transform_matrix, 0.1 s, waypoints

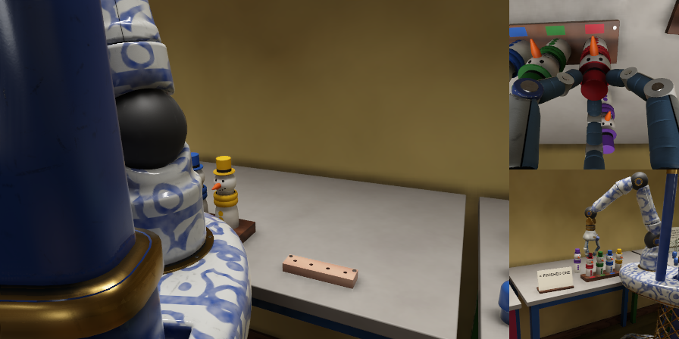R 399 162 168, 0 -2 -100, 81 59 -1, 31, tips 0 -23 147, 21 12 146, -19 12 147. Base. Camera -426 -204 392, 94 12 -31, 11 -99 -4
matrix: -0.591 0.806 0.000 0.399 0.806 0.591 -0.017 0.162 -0.013 -0.010 -1.000 0.168; gripper: 0.031; thumb: 0.000 -0.023 0.147; index: 0.021 0.012 0.146; middle: -0.019 0.012 0.147
base: 0.000 0.000 0.000

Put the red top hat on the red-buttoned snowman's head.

matrix: -0.594 0.804 -0.009 0.388 0.804 0.594 -0.007 0.171 0.000 -0.012 -1.000 0.214; gripper: 0.064; thumb: 0.000 -0.041 0.146; index: 0.037 0.022 0.146; middle: -0.036 0.020 0.146
base: 0.000 -0.001 0.000
